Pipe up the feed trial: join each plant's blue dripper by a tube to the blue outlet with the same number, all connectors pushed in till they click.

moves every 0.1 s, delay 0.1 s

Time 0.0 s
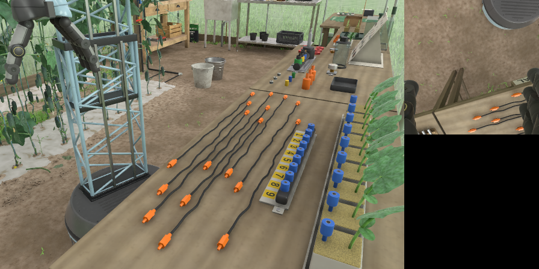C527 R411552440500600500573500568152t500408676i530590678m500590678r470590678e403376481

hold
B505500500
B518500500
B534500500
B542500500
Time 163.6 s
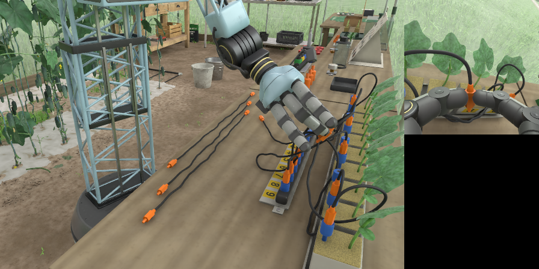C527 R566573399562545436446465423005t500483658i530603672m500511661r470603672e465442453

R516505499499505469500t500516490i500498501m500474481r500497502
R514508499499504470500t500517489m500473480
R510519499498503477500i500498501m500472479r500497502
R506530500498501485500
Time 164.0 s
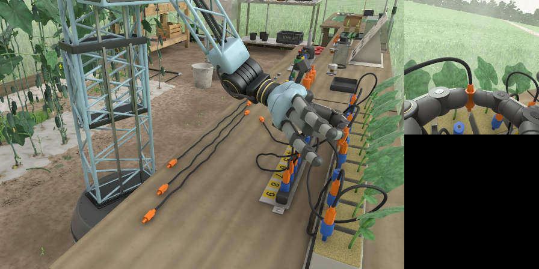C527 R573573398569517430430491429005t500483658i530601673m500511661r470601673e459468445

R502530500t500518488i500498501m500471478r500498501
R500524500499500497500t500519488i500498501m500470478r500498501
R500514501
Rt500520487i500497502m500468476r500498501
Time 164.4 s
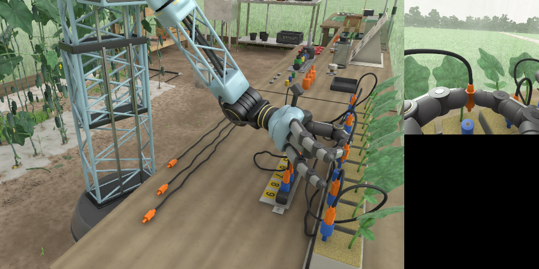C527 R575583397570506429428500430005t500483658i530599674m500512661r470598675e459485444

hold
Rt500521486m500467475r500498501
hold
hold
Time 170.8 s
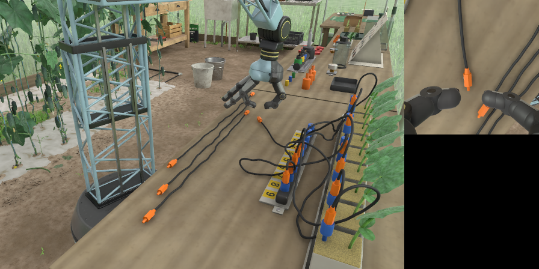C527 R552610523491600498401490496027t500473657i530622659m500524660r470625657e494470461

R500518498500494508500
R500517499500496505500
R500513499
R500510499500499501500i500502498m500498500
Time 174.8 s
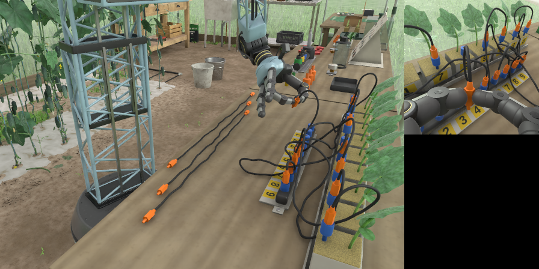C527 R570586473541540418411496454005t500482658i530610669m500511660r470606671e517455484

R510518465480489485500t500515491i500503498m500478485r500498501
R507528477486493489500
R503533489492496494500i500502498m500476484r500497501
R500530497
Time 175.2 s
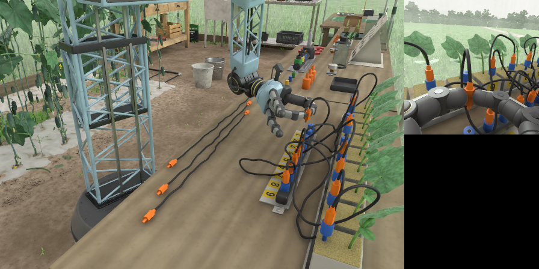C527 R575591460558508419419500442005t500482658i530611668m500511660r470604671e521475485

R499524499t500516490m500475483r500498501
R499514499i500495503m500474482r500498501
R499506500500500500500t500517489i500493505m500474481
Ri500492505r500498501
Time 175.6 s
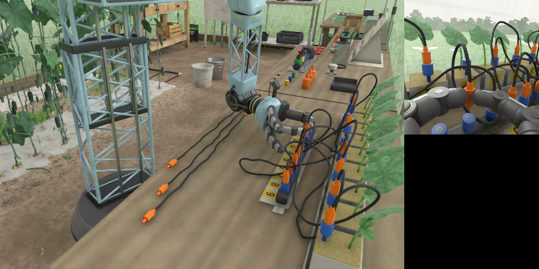C527 R575601459559505420419500441005t500482658i530611668m500511660r470602673e522486486

Rt500518489m500473480r500498501
hold
Rt500519488i500498501m500472479r500498502
Rt500519487i500497501m500471478r500497502
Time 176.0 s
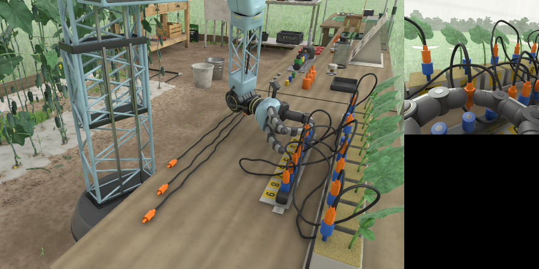C527 R575601459559504420419500441005t500482658i530603673m500511661r470599674e522487486

R499502500
R499505500t500520487i500497501m500470477r500497501
R499506499i500495502m500470476
R500506499
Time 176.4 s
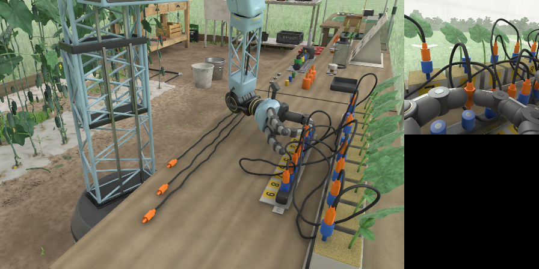C527 R575602459559504419419500441005t500483658i530599674m500511661r470596676e522488486

R499506500
R499506501
R500506500
R500506500
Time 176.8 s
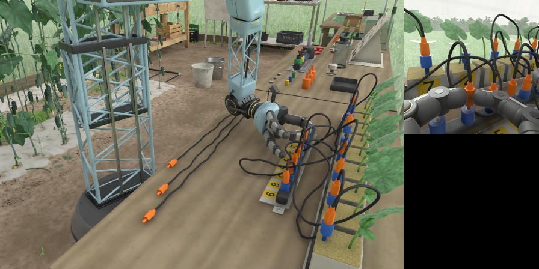C527 R574604459559504420419500441005t500482658i530595676m500511661r470595676e521490486

R500506500
R500507500
R500507500
R500508500
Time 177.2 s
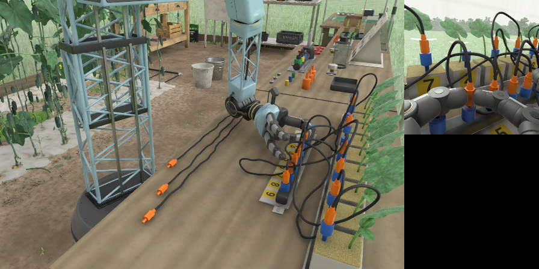C527 R575606459559504419419500441005t500483658i530595676m500511661r470595676e522492486

R499509500
R499511500
R499512500
R500510500
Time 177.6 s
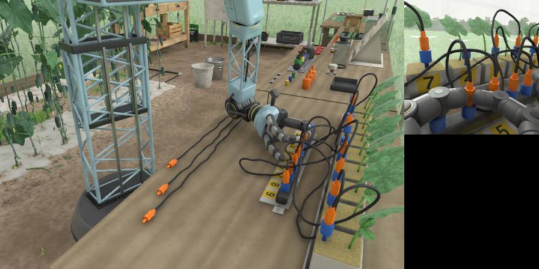C527 R575607459559504419419500441005t500483658i530595676m500511660r470595676e521493486

R500512500
R500513500
R500513500
hold
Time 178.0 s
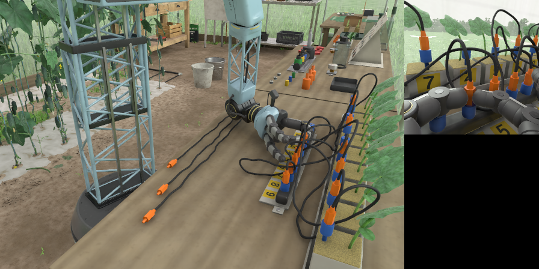C527 R575608459559503419419500441005t500483658i530595676m500511660r470595676e521494487

hold
R500506500t500510494m500483490
R500501500t500500501m500499500
R500500500t500499500m500501500
hold
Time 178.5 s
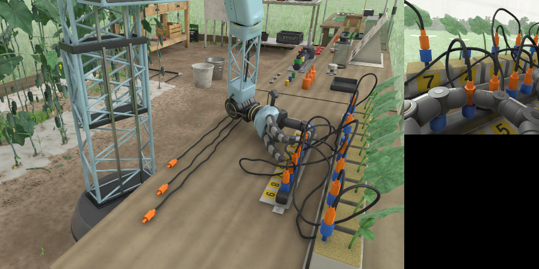C527 R574607459559505420419500441006t500482659i530595676m500511661r470595676e521493486

R500500499t500499500m500501500
R499499501t500498500m500501500
R493496510t500494500i500502499m500505500r500502499
R484493522502500502500t500491499i500514492m500510499r500514492e503490502
R475490535509500507500t500492499i500517491m500511499r500517491e502475500
R470488542516500511500t500496500i500516490m500507500r500516490
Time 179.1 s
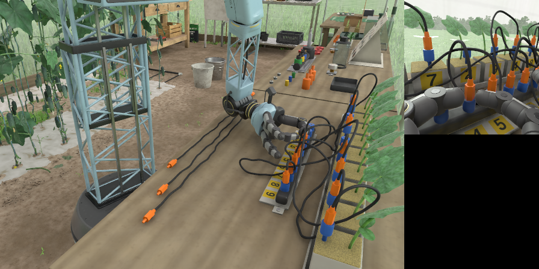C527 R571606463559506420420500441016t500477658i530599674m500517660r470599674e522491487

R470483541521500515500t500499500i500514491r500514490
R472480537524501517500t500501500i500512491r500512491
R481476527523501516500i500509493
R488475520522502515500r500505496
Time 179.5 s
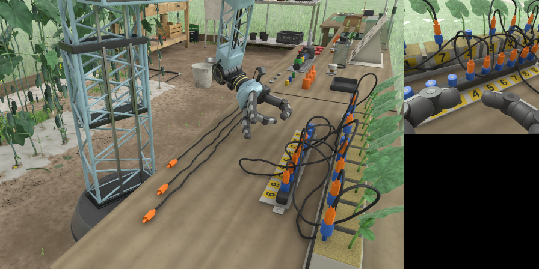C527 R559601480555538425419500441027t500473658i530621661m500523660r470619661e518470482

R491479522522507511500i500504497
R492487532523514507500i500502498e482460496
R492494540523519505500
R493497542522521504500
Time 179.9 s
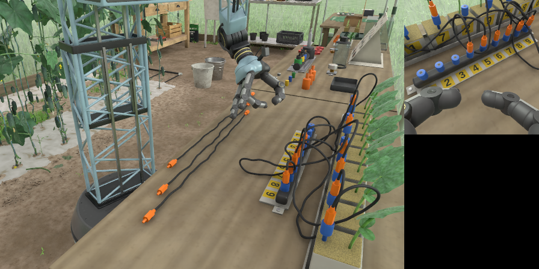C527 R554593491540567437413505450026t500474658i530624658m500523660r470624657e509448478

R493498541521522504500
R492499541522523504500
R493499541522523503500
R493499541522522503500
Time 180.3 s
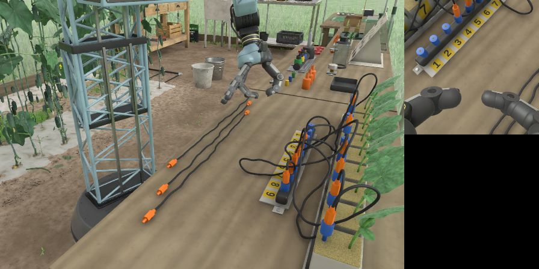C527 R550593508518585451402510481026t500474658i530624657m500524660r470624657e506444477

R492499541522522503500e484511483
R492499541522522503500e482515480
R492502540521522503500e482521479
R492506540521522503500
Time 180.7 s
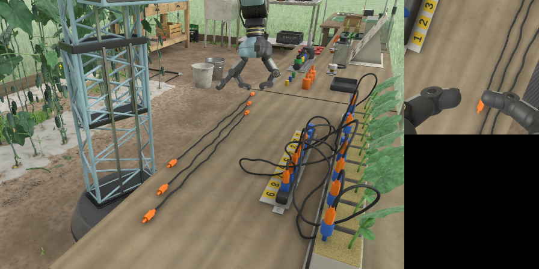C527 R546593526503597475401507516026t500474658i530624657m500524660r470624657e500447470

R493519533518519503500
R495534522513513502500
R497540512508506501500
R499535505e502531496
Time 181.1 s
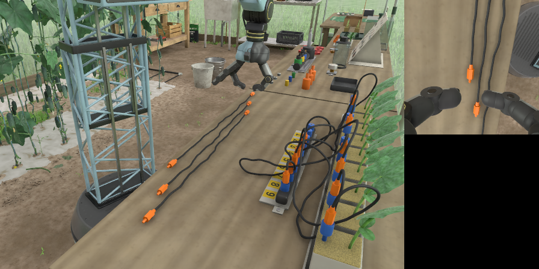C527 R543600540495600499409496541026t500474658i530625657m500524660r470624657e496461464

R500521501e501520498
R499509500
hold
hold
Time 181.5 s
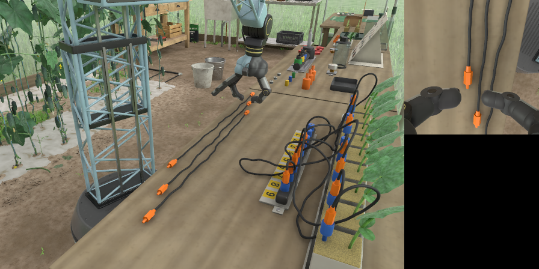C527 R543610541495600502409494542026t500474658i530625657m500524660r470624657e497470463

R500507497500501500500
R499514495
R499519495500501500500
R499519496
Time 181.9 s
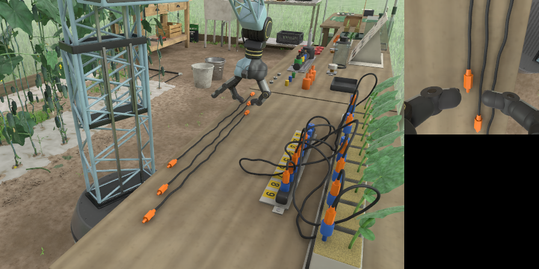C527 R543613540495600502410494543026t500474658i530625657m500524660r470624657e497472463

R499517498
R500513499t500502500m500498500
R500509499t500505500m500495500
R499507500m500495500
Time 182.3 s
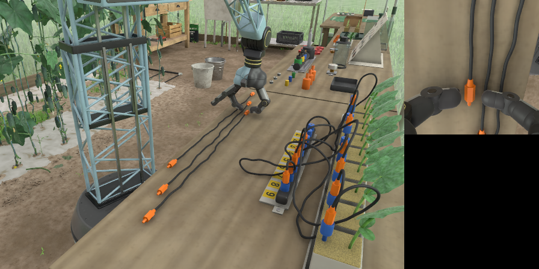C527 R543620539495600502410494543025t500474658i530625657m500523660r470624657e498477463

Rt500504500m500495500
Rt500503500m500495500
Rt500503500m500495500
Rt500503500m500495500
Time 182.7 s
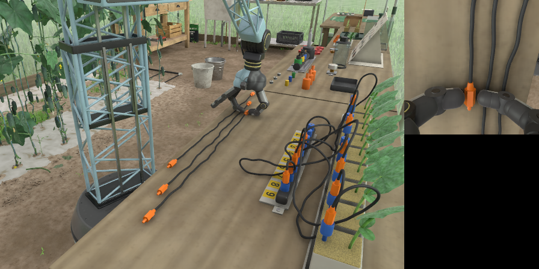C527 R542622539495600502410495543015t500479658i530625657m500517660r470624657e498478463

Rt500504500m500495500
Rt500504500m500495500
Rt500500499m500499499
Rt500502498i500498502m500495497r500498502
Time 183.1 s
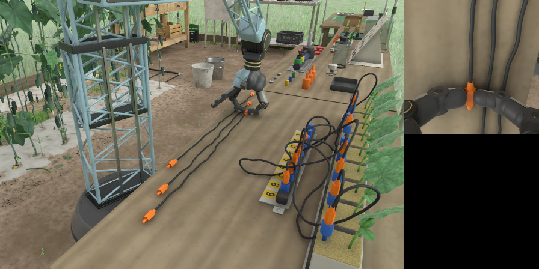C527 R542622539495600502410495543007t500482658i530625657m500512661r470624657e498478463

Rt500503498i500496504m500494497r500496503
R500499500r500495504
R500498500t500504498m500494497r500496504
R500496500m500493496r500496503
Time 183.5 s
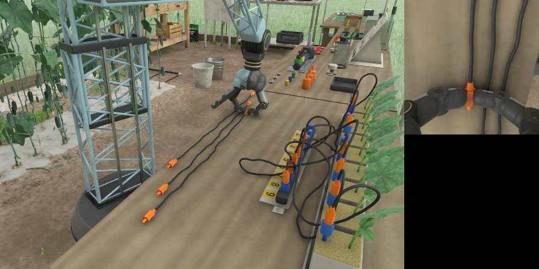C527 R542622539495600502410495543006t500482658i530621660m500512660r470620660e498478463

R500494500t500505498i500499500m500492496r500496503
R500490500
R500485500t500506497m500491495r500498502
R500478500t500507497i500502498m500489494r500498502e493484495
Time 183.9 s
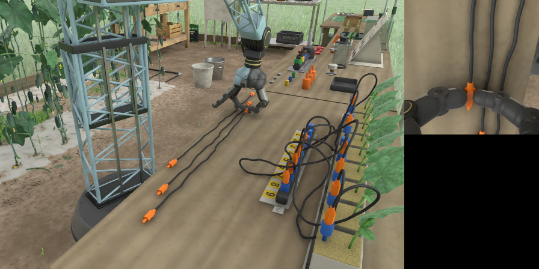C527 R542619539495600502410495543006t500482658i530616664m500512660r470616664e498476463

R500471499
R500461498499500500500t500507496i500504497m500488493r500499500
R503452496497499501500
R508448487491496502500t500508496i500504497m500486492r500499501e503452512
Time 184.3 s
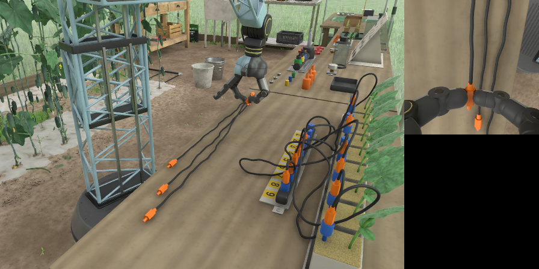C527 R542607538495600502410495543006t500482658i530613667m500512660r470614666e495467462

R513452478485492503500r500497502e512452521
R518468470480490504500t500509495i500500499m500485491
R521485466476488504500
R522497463473487504500t500510494m500484490r500498501
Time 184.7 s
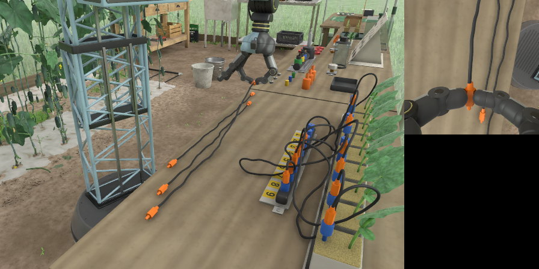C527 R547589530493598483406500535005t500482658i530616664m500511660r470611667e499448469

R521499462473486503500
R521499462473486501500t500511494i500504497m500482489r500498501e535499536
R520499463473486500500
R519500463473485499500i500504497m500481488r500498501
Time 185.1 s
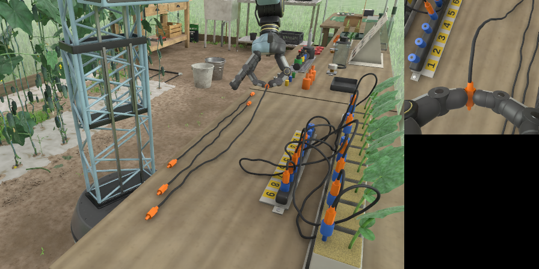C527 R556587514497585448401506515005t500483658i530611668m500511660r470609668e514444485

R519500464474484499500t500512493i500503498m500480487r500498501
R519500463474484498500
R518500463475484497500t500513492i500502499m500479486r500498502
R518500464475483496500
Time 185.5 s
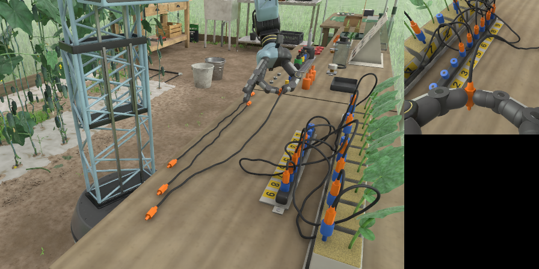C527 R564586498512562422401508491005t500483658i530613667m500511660r470607670e525447497

R518500464476482495500t500514492i500499500m500478485r500497502
R517500463476481495500
R516502463477481494500i500497502m500476484r500498501
R516509464478481494500t500515491i500493504m500476483r500498501
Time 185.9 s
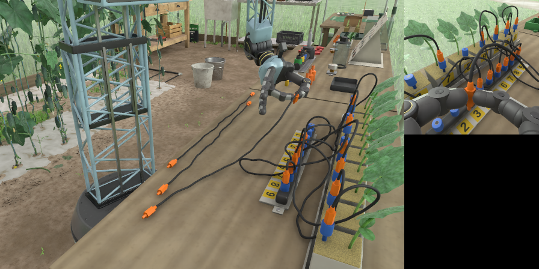C527 R572585482535533412407507465005t500483658i530612667m500511660r470604672e532455505

R515517467480482494500
R510526478486487496500t500516490i500494503m500474482r500498501
R505532489493493498500i500494503m500474481r500498501
R501530497497497499500
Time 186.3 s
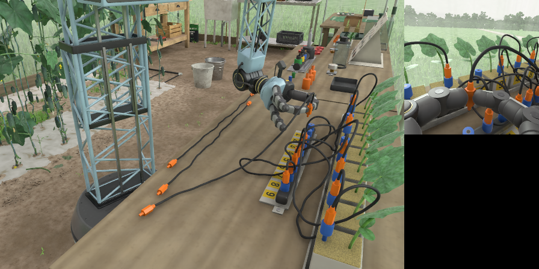C527 R579591470557507418418501443005t500483658i530605671m500511661r470602673e536472508

R500523499t500517489i500496502m500473480r500498501
R500512500
Rt500518489i500497502m500472479r500497501
R499500500
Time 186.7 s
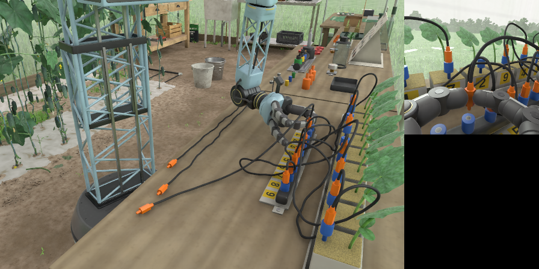C527 R580600469559504419419500441005t500483658i530600673m500511661r470600674e537483509

Rt500518488i500497501m500470478r500497501
hold
R500500500t500519487i500498501m500469476r500498501
hold
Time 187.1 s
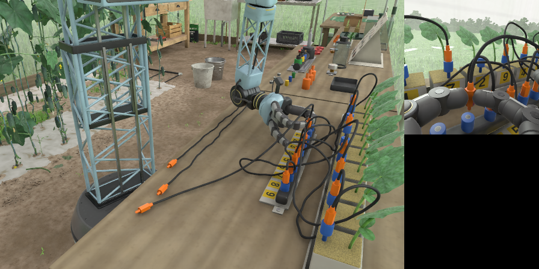C527 R579600469559504419419500441005t500483658i530597675m500511661r470597675e537483509

hold
R501503500
R501505500i500498501r500499501
R501506500
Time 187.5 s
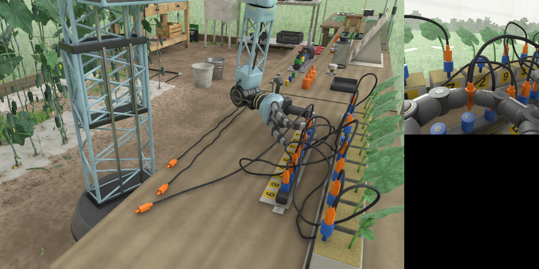C527 R579601469559504419419500441005t500483658i530596676m500511661r470596675e537484509

R500506500
R500506500
R500506500
R500507500
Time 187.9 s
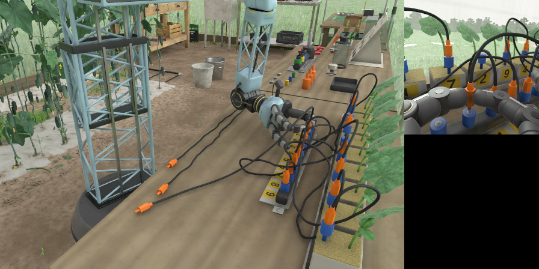C527 R580604469559504419419500441005t500483658i530595676m500511661r470595676e536486509

R499509500
R500511500
R500514500
R500515500
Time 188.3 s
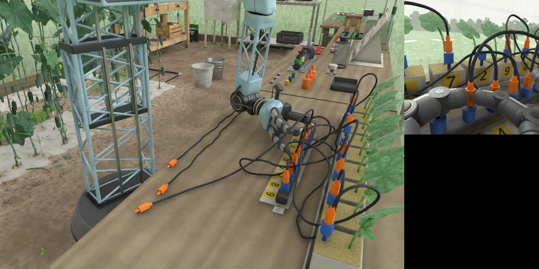C527 R580606469559503419419500441005t500483658i530595676m500512661r470595676e536489509

R500517500
R500514500
hold
hold
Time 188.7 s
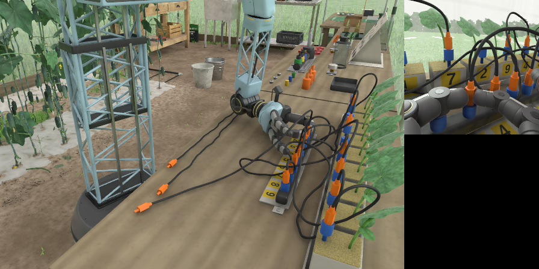C527 R580607469559503419419501441005t500483658i530595676m500512661r470595676e536492509

hold
hold
hold
hold
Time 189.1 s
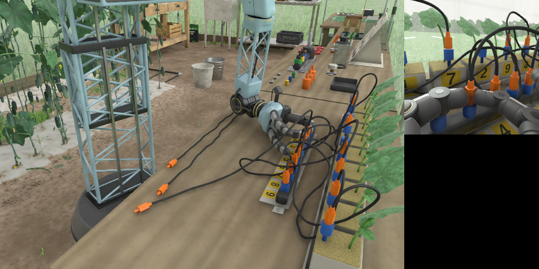C527 R580608469559503419419501441005t500483658i530595676m500512661r470595676e536492509

R500506500t500516490m500473481
R500501500t500507496m500487493
R500500499t500499500m500499500
R500500499m500501500
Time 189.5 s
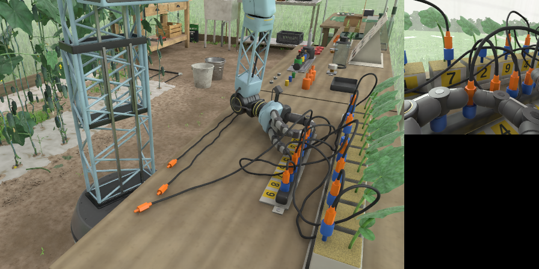C527 R580608469559504419419500441005t500483658i530595676m500512661r470595676e536490509

Rt500499500
R500499501t500499500m500501500
R493497510501500501500t500497500m500502500
R484493522502500502500t500493500i500507497m500507500r500507497
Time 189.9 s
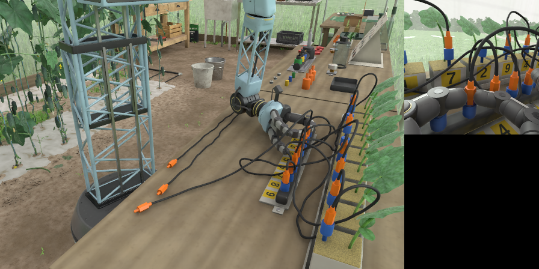C527 R579607469559504419419500441008t500482658i530595676m500513661r470595676e536490509

R474490535509500506500t500491500i500517491m500510499r500517491
R470488542516500511500t500493500i500519489m500509499r500520488
R471484540520500515500t500497500i500516489r500519487e494439492
R474482535522500516500i500513490m500502500r500512490e489432491
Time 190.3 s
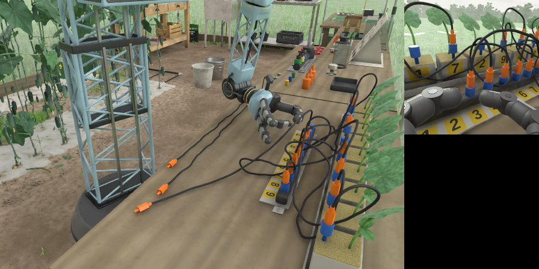C527 R570604482558519421419500441024t500474658i530609669m500522660r470610669e536479508

R480479523521499516500i500510492r500508493e481429486
R484477510519499516500i500507494r500505496
R482478498516497516500t500501500r500504497
R471485479510492518500
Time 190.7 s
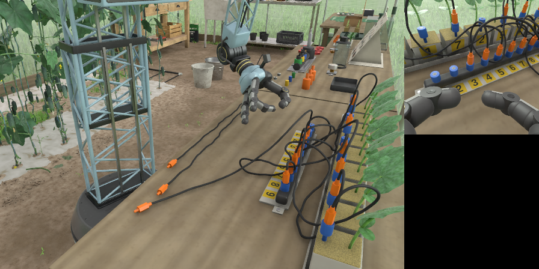C527 R561597492551552431420499440027t500473658i530623659m500524660r470623658e530451503

R459493460505487520500i500501499
R452498449503484520500
R451498448502483519500
R451498449501482519500
